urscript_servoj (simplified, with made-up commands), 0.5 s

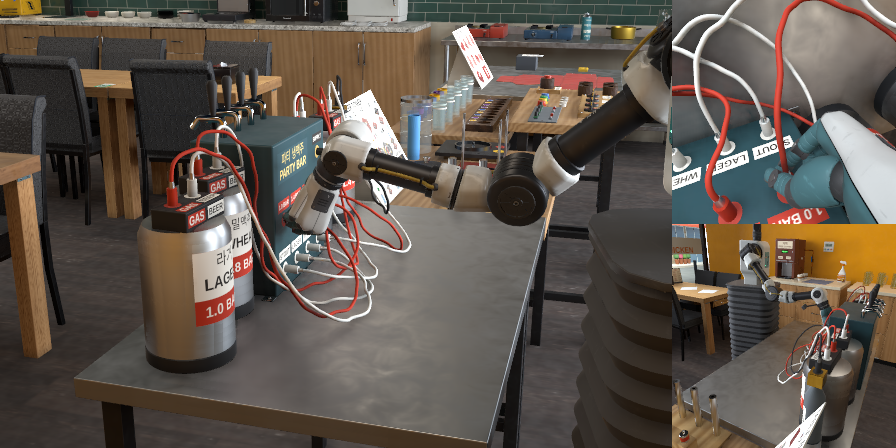R joints 40 18 64 6 -70 -120, 631 -479 141, 57 -70 -43, 9 57 -81, 0, tips 24 45 123, 17 52 125, 6 45 62, -10 43 56, -22 41 51. Torso joints 360. Base. Camera 389 1081 630, 10 -95 -30, -99 -11 0
servoj([0.6922, 0.3123, 1.1121, 0.0982, -1.2279, -2.0937])
rq_move(255)
set_thumb([0.024, 0.045, 0.123])
set_index([0.017, 0.052, 0.125])
set_middle([0.006, 0.045, 0.062])
set_ring([-0.010, 0.043, 0.056])
set_little([-0.022, 0.041, 0.051])
set_torso([0.360])
set_base([0.000, 0.000, 0.0000])

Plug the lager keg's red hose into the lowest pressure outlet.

servoj([0.6966, 0.3108, 1.1091, 0.1006, -1.2223, -2.0932])
rq_move(224)
set_thumb([0.013, 0.026, 0.124])
set_index([0.015, 0.064, 0.125])
set_middle([0.006, 0.044, 0.074])
set_ring([-0.010, 0.040, 0.065])
set_little([-0.021, 0.039, 0.057])
set_base([0.000, 0.000, -0.0008])
